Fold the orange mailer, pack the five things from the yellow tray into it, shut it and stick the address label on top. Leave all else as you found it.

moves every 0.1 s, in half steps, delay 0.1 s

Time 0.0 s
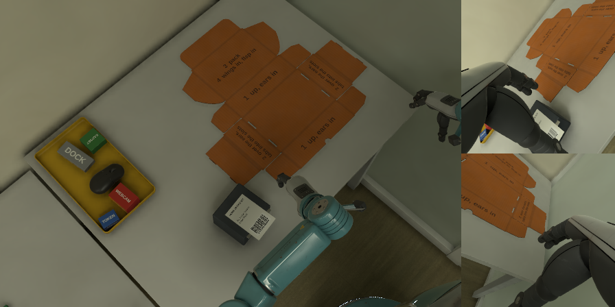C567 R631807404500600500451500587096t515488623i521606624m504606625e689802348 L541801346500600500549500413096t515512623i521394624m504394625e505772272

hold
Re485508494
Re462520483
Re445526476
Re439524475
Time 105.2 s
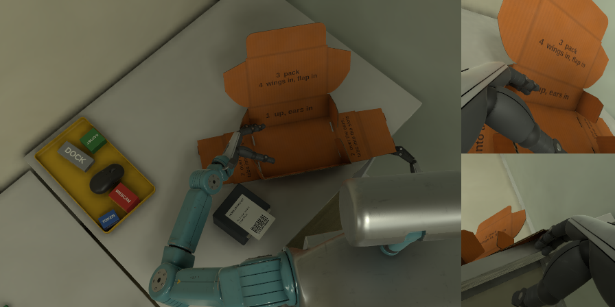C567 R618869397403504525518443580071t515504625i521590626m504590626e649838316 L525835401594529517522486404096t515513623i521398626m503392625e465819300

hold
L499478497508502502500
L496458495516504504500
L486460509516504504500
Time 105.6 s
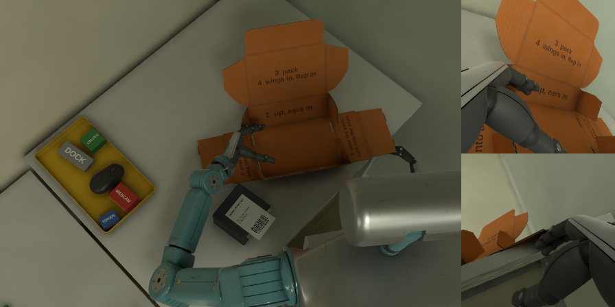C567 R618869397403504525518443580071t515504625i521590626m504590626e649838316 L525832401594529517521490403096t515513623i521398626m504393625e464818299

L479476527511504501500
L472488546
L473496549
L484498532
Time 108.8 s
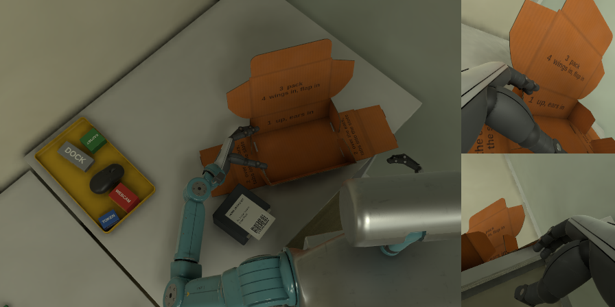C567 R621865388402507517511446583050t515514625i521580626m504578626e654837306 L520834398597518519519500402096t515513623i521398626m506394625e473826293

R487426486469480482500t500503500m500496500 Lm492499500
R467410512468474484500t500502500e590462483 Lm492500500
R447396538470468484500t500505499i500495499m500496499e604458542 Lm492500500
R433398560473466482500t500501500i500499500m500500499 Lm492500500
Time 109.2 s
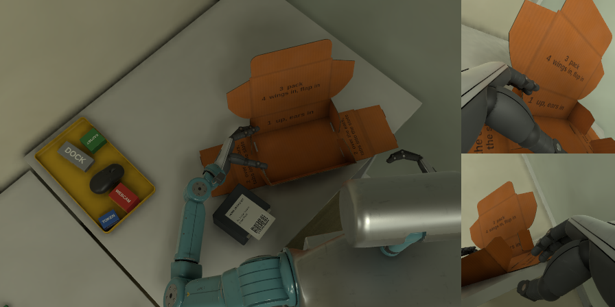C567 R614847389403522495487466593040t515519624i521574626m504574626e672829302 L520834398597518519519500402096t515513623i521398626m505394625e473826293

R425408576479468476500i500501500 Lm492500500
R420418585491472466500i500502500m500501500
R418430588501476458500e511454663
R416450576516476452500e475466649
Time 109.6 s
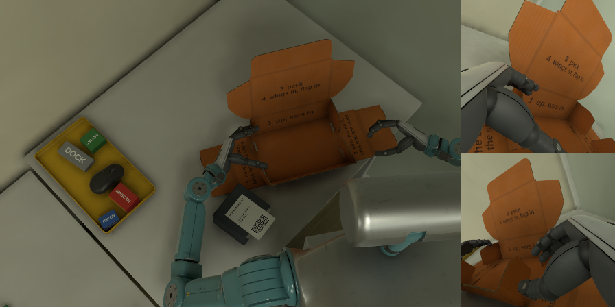C567 R598831404414543472461481590041t515519625i521574625m504574625e683819333 L520834398596518519519501402096t515513623i521398626m504394626e473826293

R409470559529474448500 Lm492499500
R401486535544472446500
R393494515553470446500
R390498500556470448500
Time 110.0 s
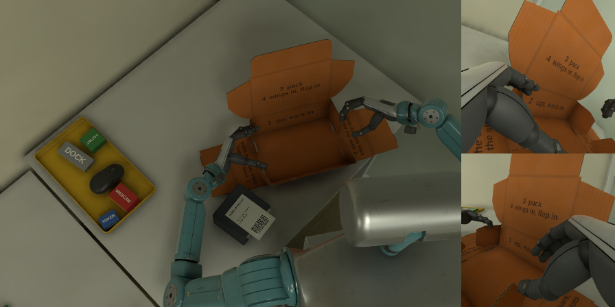C567 R579828412444579475436478573041t515519625i521574625m504574625e671813358 L520834398596518519519501402096t515513623i521398626m504394626e473826293

R393500494553470449500
R403508493541472456500
R412522491528474463500 Lm492500499
R422542489518476469500
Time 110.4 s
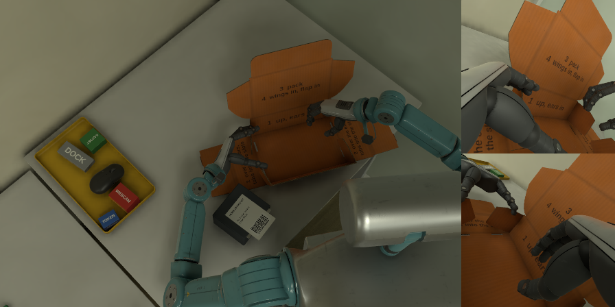C567 R559831410477597494416483551041t515519625i521574625m504574625e653810371 L520834398596518519519501402096t515513623i521398626m504394626e473826293

R433558490511480474500
R444570491507482477500 Lm493499499
R456574493507482477500
R472564497505486482500
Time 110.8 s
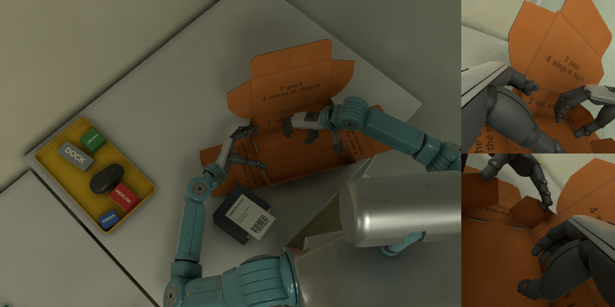C567 R547845409496600499407497537041t515519625i521574625m504574625e637809374 L520834398596518519519501402096t515513623i521398626m504394625e473826293

R487552500502492492500e480498499
R495542502501498498500e495502497
R497534501
R500524500
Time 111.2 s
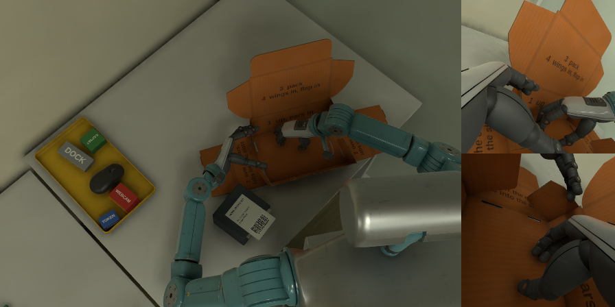C567 R545853409500600500406499534042t515517624i521574625m504574625e634809374 L520834398596518519519501402096t515513623i521398626m504393625e473826293

R503522499t501502500 Lm493500500
hold
Rt501503500 Lm494500501
hold
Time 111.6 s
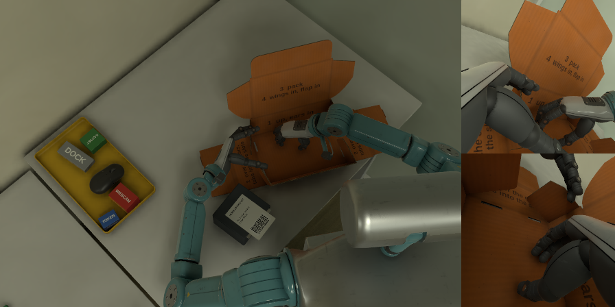C567 R545853409500600500406500534042t514517624i521574625m504574625e634809374 L520834398596518519519501402096t515513623i521398626m504393625e473826293

R501522503500502500500t501504500 L501512503490500497500
R500522504500504500500 L500512504487500495500
R498522508500506500500t501504500 L502512505484500496500
R498522512499508502500t501508499i500498500m500499500 L502512505484500496500m494500499e480484508
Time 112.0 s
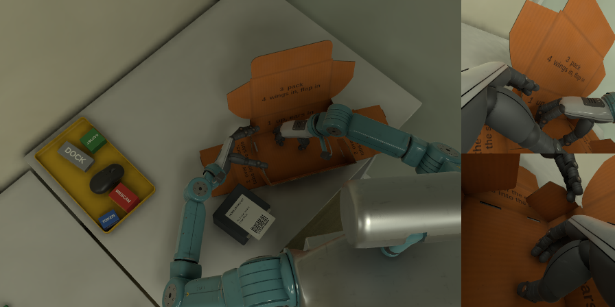C567 R545853409501600500406500535044t515515625i521573625m504574625e633809374 L520833398597518519520497402096t515513623i521398626m504394626e472825294

R497522514499508502500t501514498i500496499m500497499 L499510506484500496500
R497522514500508500500t501520497i499493499m500496499 L499510506484500496500
R496522512500508500500 L499512506486500497500
R497520510501506503500t500516498i500497500 L500514504
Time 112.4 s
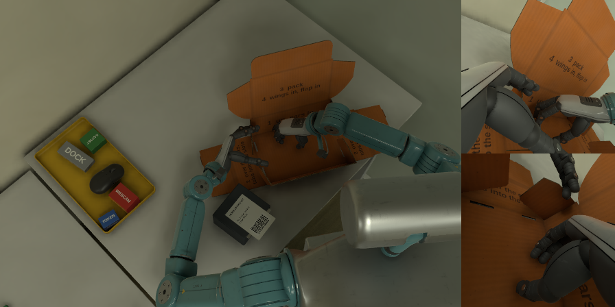C567 R544853411501600499408501540033t516520624i521566624m504570624e631809374 L520833399597518519521491403096t515513623i521398626m505396626e468822295

Rt500509499i500502501m500501501 L499520502498502499500m493497499
Rt499504500i500504501m500502501 L498524499508504502500
Rt499501500i500505501m500502501 L500522500506504501500m493496499
Rt499500501i500506501m500503501
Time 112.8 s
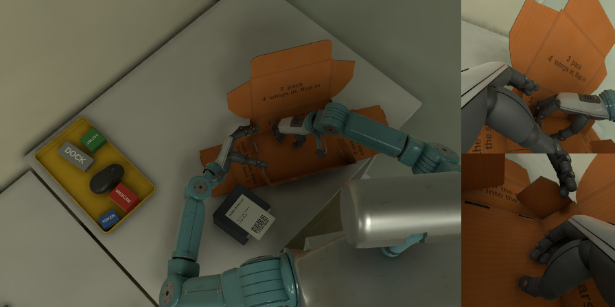C567 R543853411500600500409500541030t517523624i521567624m504571624e631809374 L520834398597518519519499402096t515512623i521398626m504394625e472825294

Rt499499501 L499516502
Ri500505501 Lm492498500
Rt499499500 Lm492499500
Rt499498500
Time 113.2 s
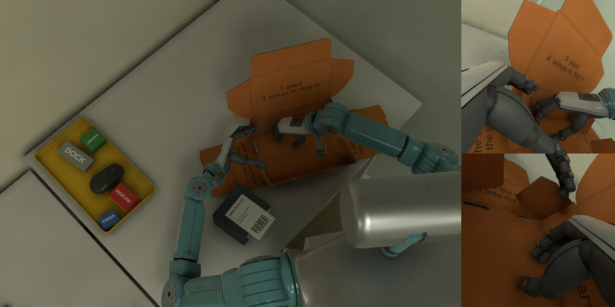C567 R543853412500600500409500541034t517522624i521571625m504572625e631809374 L520834398597518519519499402096t515512623i521398626m504392625e472825294

R504522502m500502500 L502508505494494499500
R504522502499500497500i500503500 L503496508495486502500m492500500
R504524502498500495500 L499490515495486502500m493501500
R504524502498502495500 L491492522
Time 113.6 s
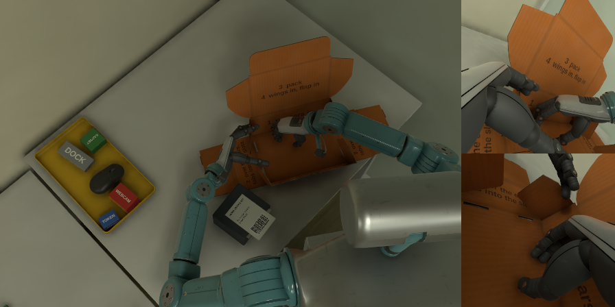C567 R543853412501600500409501541035t517521624i521570624m504573624e630809374 L520832400595520526526499404096t515512623i521398626m499392625e470823293

R505524503497502496500 L486492527m497501500
R506524501 L484490526501500498500
R505524503497502496500 L487492520503502499500m503501500
R504524505 L491494518502504501500m506501500
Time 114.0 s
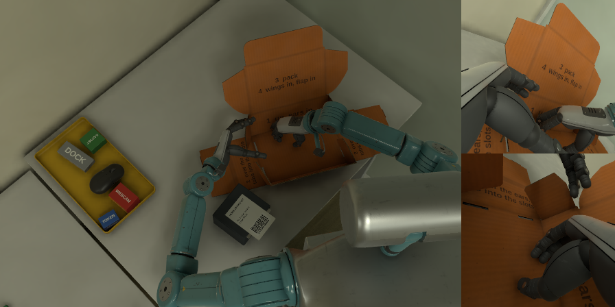C567 R542853412502600499409502541035t517521624i521569624m504572624e629808374 L518830404595519526526500404096t515512623i521398626m497393625e470823297

R503524508499506497500 L491498518502506501500m507500500
R503524513499508497500t499500500 L492500520502506501500
R501524516499508497500 L493502521500506500500
R502524517499508497500 L493502521498506499500
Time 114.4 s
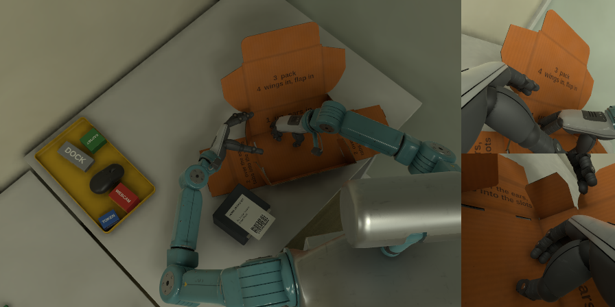C567 R542853413502600498411502545037t517518624i521568624m504571624e628808374 L516829408596519522522501402096t515512623i521398626m504394625e471823302

R503524515499508497500i500506502 L493502519498506499500
R503524513502508496500 L494502515500504500500
R504524509 L496502512
L497504505500502500500
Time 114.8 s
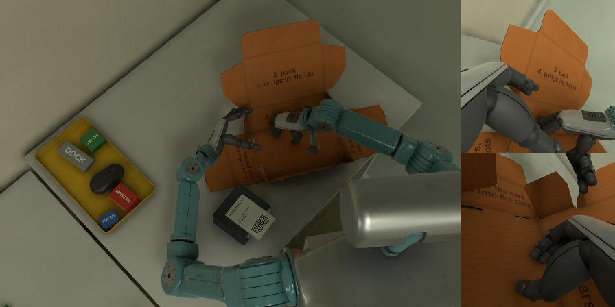C567 R541853415502600499412502548037t516517624i521567624m504572624e626808374 L515829410596519519519501402096t515512623i521398626m504393625e472823306

R506524505499502497500 L498502504
hold
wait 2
L498504504
L499506506
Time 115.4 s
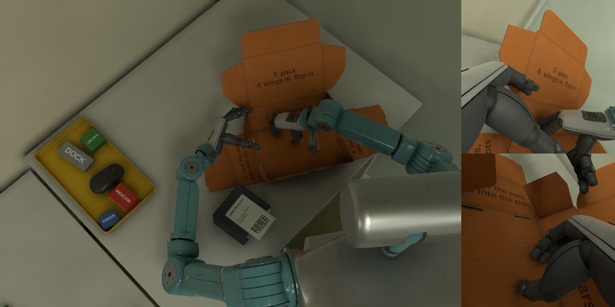C567 R541853415502600499412502548037t516517624i521567624m504571624e626808374 L515829410597519518518501402096t515512623i521398626m504393625e472823306

L499506506
hold
hold
R507524504503502495500 L499506493496502500500
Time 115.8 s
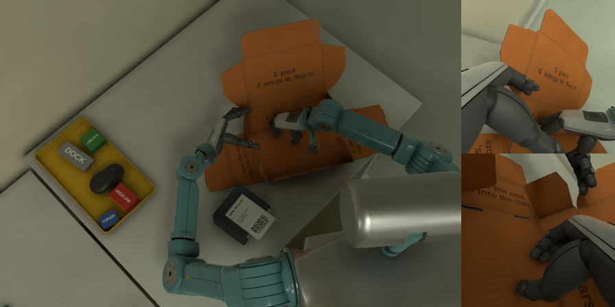C567 R541853415502600499412502548037t516517624i521567624m504571624e626808374 L515830411597519518518501402096t515512623i521398626m504393625e472823307

R507524504506502492500 L500510482494504499500
R507524504509502491500 L500512487491502495500
R508524502509502491500 L500512496489498495500
R508524502507502490500 L504510493495498497500
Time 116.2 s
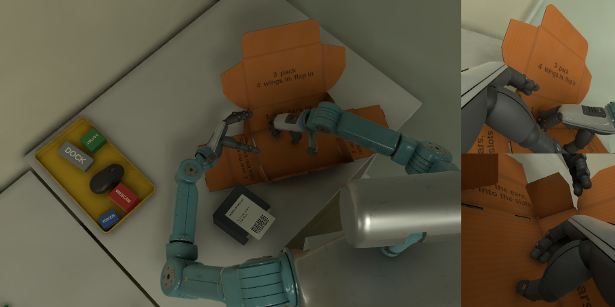C567 R541853415504600504412502548038t516517624i521567624m504573625e626808374 L515831408597518516517495402096t515512623i521398626m504393625e471823305

R508524502507502490500 L508508484500500500500
R510524503507502490500 L512506481503502499500
R510524503507502490500 L512506481
R510524503505502491500 L512508481500500500500m499501500
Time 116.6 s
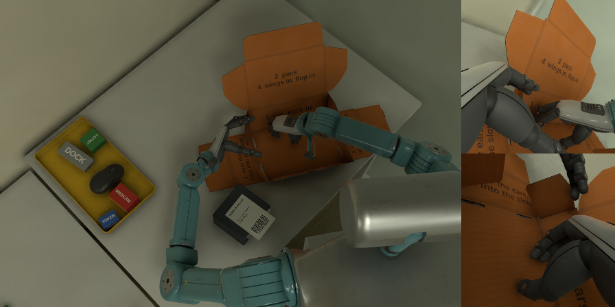C567 R541853415508599510413502549036t516519624i521567624m504574625e626808374 L517832404597517516517495402096t515512623i521398626m505393625e471824301

L513508480
L513510480m499502500
L512510481494500499500m498502500
L511512483492500498500e488492485
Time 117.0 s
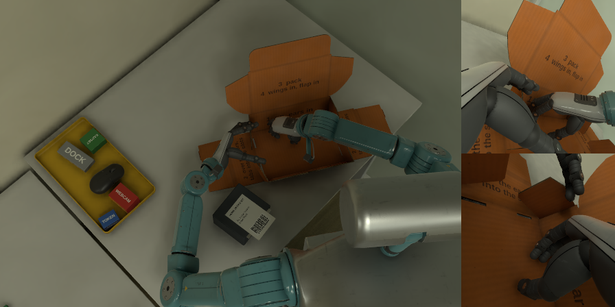C567 R541853415509599512413502548036t516520624i521567624m504574625e626808374 L520833400597518516517496402096t515512623i521398626m505394625e471824296

L510512485
L507514490502502501500m497500501
L502516496508502502500
L500512500506502501500m497499500
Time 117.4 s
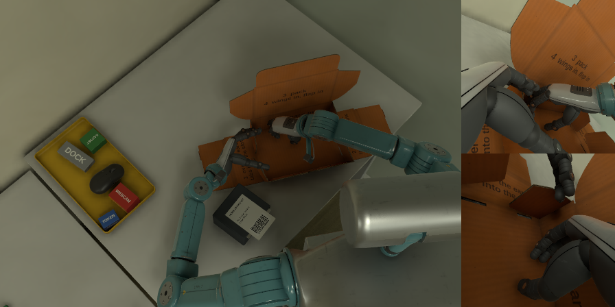C567 R541853414509599512413502548036t516520624i521567624m504574625e626808374 L522834396597518516517496401096t515512623i521398625m505395626e471825294

hold
L498506504498500499500
Lm496499500
hold
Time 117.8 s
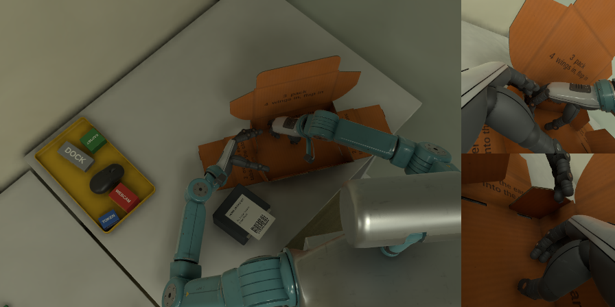C567 R541853414509599512412501548036t516520624i521567624m504574625e626808374 L522835396597518516516499401096t515512623i521398625m505394625e472825293

hold
R514520503t500499501i500508502m500502501 L499508506497500501500t500495502i500503500m499505500
R518510500t500493501i500514502m500507501 L500508509498500504500t500489502i500509500m499511500
R525478495495504502500t500487500i500519501m500513500 L502508510498500504500t500488501m499511499
R536440491492506512500t500486500i500518501m500513500 L502508510498500504500t500488500i500505498m499511499
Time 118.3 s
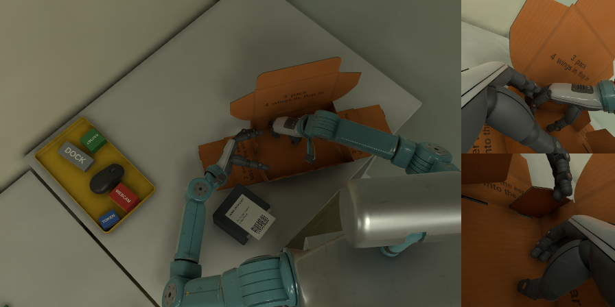C567 R542852414509599512413503549045t515516625i521575625m504578626e629809374 L522835397597519516516500401088t516507624i521406627m505402626e472825294

R551406493488506528500i500511500 L503506508500502504500i500506499m499505500
R569402497483508538500e602494499 L504506506500502504500t499494499i500504500m499505501
R589424503477510549500i500501500e623502480 L503508508502500505500i500504500
R603448506473514553500e631512455 L503508508503500504500t498496500i500502500m499502500
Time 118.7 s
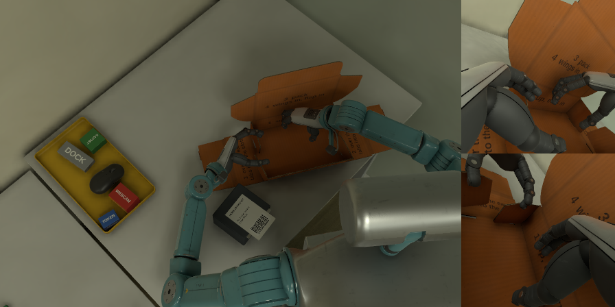C567 R554834412487599502416488554070t515504625i521590625m504589626e649808373 L522836398596522516516501401069t517496624i521412625m506411626e472825296

R609474507461520554500 L503508508503502504500t498492500i500506500m498503499
R608494508452526554500 L503508508502502505500t498487499i500509500m498504499
R607504510447530554500 L501510507504502506500t498490500i500506500
R610506505447532554500 L501510507506502505500t499497500i500501500m499500500
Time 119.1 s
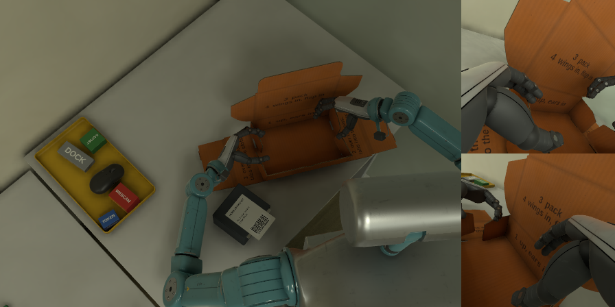C567 R575829413448583480434476572071t515504625i521589625m504589626e672812359 L523836400596525516515505401053t517486624i521419625m506417625e473825297

R602508490452530554500 L503510508506502505500t499503500i500497500m499498500
R593514469459528553500 L501512507504502505500t499505500i500496500m499497501
R582532446474526550500 L500518504504502502500t498505500i500496500
R576550427489524544500 L501526503t497505500i500497500m498497500
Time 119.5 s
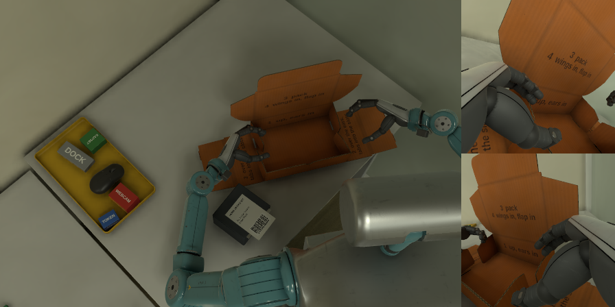C567 R595829408417548473460481590071t515504625i521589625m504589626e685816336 L523837401595527515513511401054t518486624i521417625m506417625e475827298

R571564419500524538500 L502532501501500503500t497505500m498497500
R569574423509526534500 L500534500t495506500
R563584434517528524500 L500532500497500501500i500499500
R555590445526528516500
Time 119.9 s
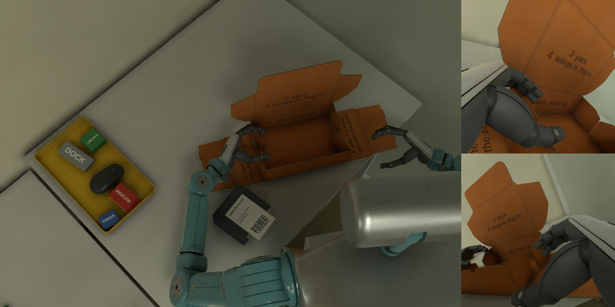C567 R610842393403524492485471595071t515504625i521589625m504589626e675827304 L523839401595528516513514402056t524486625i521415625m508415625e476828299

R545596465533528515500 Li500499500
R534602486537524519500
R518594509533518519500 Lm496499500
R506580528524512515500
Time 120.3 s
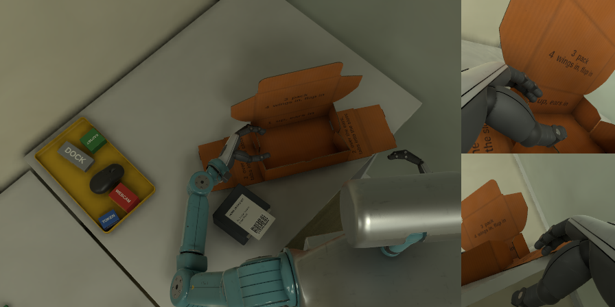C567 R620862388402511515508449586071t515504625i521589625m504589626e655836304 L523839402595528516513514402057t524487625i521414625m508414625e476828299

R496550543513504509500
R490514555505500503500
R490496546
R494496524
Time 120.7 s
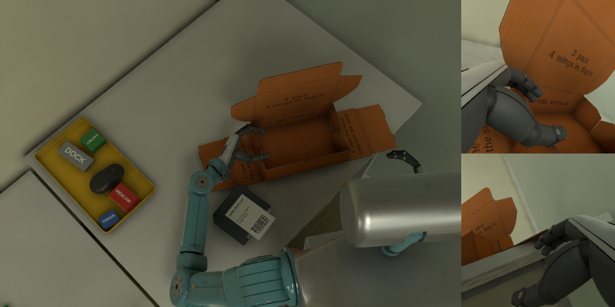C567 R620869397402503520515442580071t515504625i521589625m504589626e651837320 L523839402595528516513514402058t525487625i521414625m508414625e476827299

L502526496
hold
hold
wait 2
R498502504
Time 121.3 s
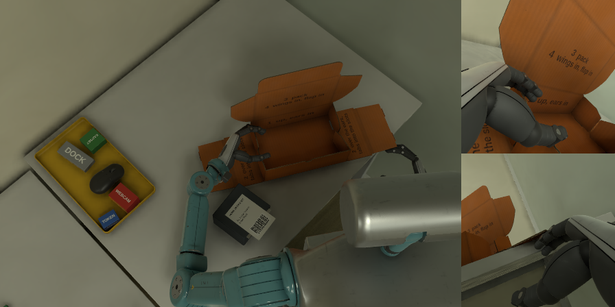C567 R620869398402504520514442581071t515504625i521589625m504589626e651837321 L523839402595528516513514402058t525487625i521414625m508414625e476828299

hold
hold
hold
R500488469498498499500e514500451
R503472441493496496500e526496405
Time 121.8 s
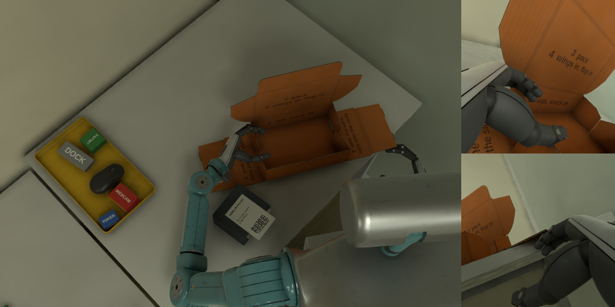C567 R620868398402504520514442581071t515504625i521589625m504589626e652837317 L523839402595528516513514402058t525487625i521414625m508414625e476828299

R493448452487492486500
R482428482481488479500
R473418500481484477500
R459408519494484472500
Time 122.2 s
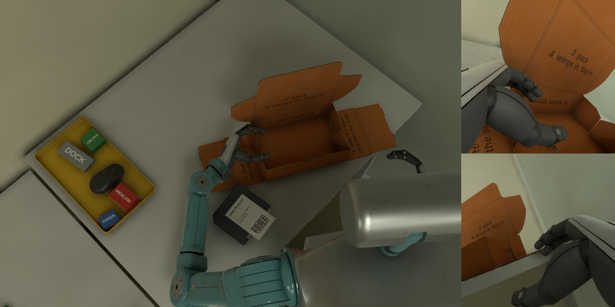C567 R618857389402517511502451587071t515504625i521589625m504589626e663833300 L523839401595528516513514402058t525487625i521414625m508414625e476828299

R441400544510482467500e568474542
R429398563520482465500e567474584
R426402574525482465500
R423408580528486463500
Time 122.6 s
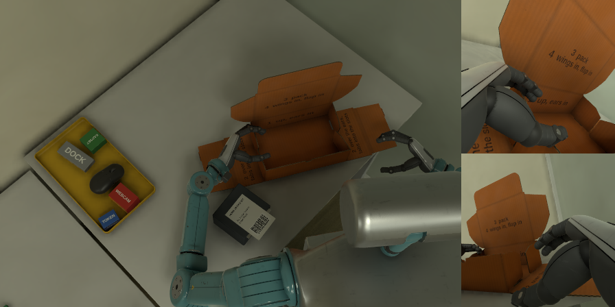C567 R605837398408540501478448582071t515504625i521589625m504589626e676827315 L523839401595528516513514402058t525487625i521414625m508414625e476828299

R421412583530488464500
R424428591532490465500
R431448599531492466500
R446472591521496477500
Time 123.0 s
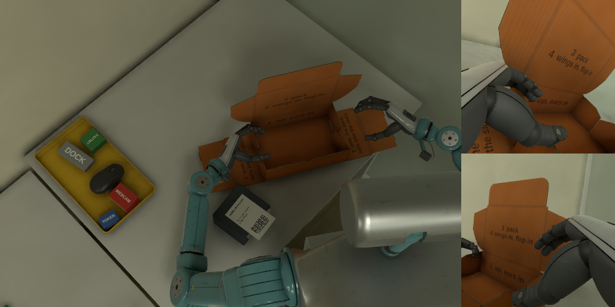C567 R590821416422562504456440567071t515504625i521589625m504589626e677819344 L523839401595528516513514402058t525487625i521414625m508414625e476827299

R462490577
R471502569
R475502566
R483502545m500501499 L502526496496502498500
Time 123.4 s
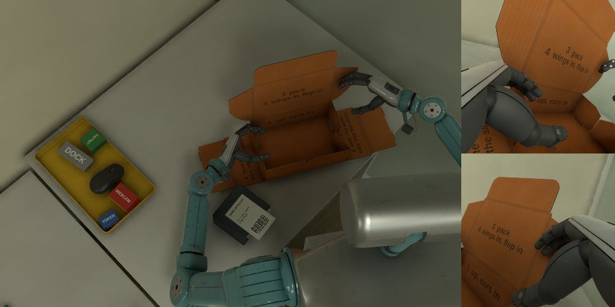C567 R582819432426567508451439562070t515504625i521589625m504589626e666817357 L523839402595528516513514402060t525488625i521414625m508411625e476828299

hold
R515504479
R536506444m499503500
R548512419495502506500
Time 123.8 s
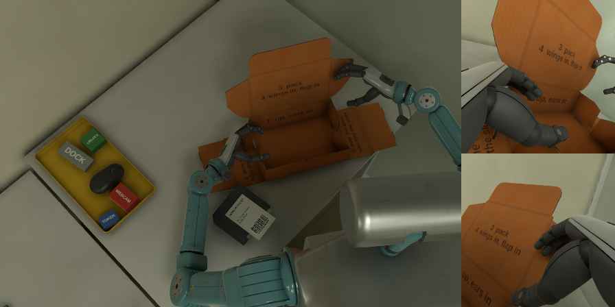C567 R583819432426567508452439563070t515504625i521589625m505589625e669818353 L523839402595528516512514402061t526488625i521414625m508411625e476827299

R554520409486504515500
R558540409479504523500m500500501
R563560413474506529500
R564574420472508533500m500499500
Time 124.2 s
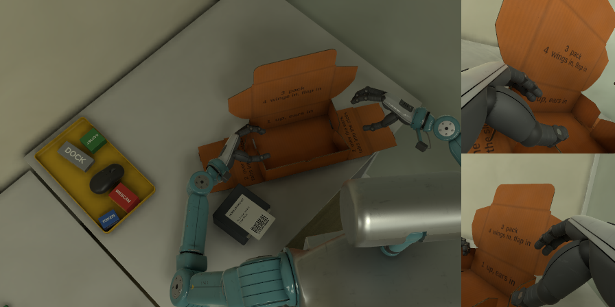C567 R595825412418558504461441570071t515504625i521589625m504590625e680822330 L523839402595528516513513402060t526488625i521414625m507412625e476827299

R564582425472508533500
R560582432475510530500
R555578436480514530500
R552578443482516531500
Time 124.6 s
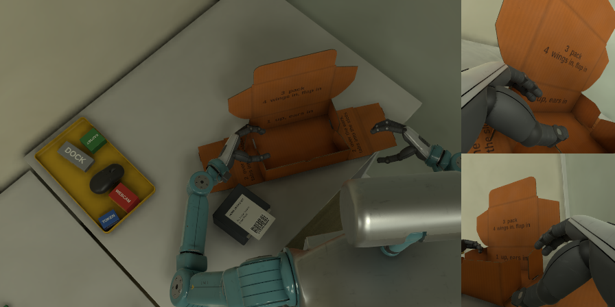C567 R608840396408538501480448583071t515504625i521589625m504589625e673829306 L523839402595528516513513402060t526488625i521414625m507412625e476827299

R552582452484516530500
R544590471495516531500
R536596491510516532500
R521588511518514525500
